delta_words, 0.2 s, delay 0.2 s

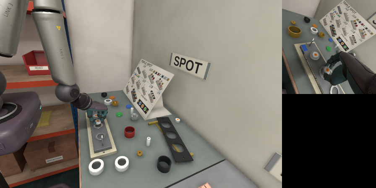R -184 408 526, 2 100 4, 58 -4 81, 20, tips 16 29 124, 24 64 125, 6 63 125, -10 43 56, -22 42 50. Base. Camera 472, 3 43 90, 100 -7 0

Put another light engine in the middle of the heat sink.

R right 1 down 15 close 14t502514496i499493498m500494497r500500500l501499501 B500500500
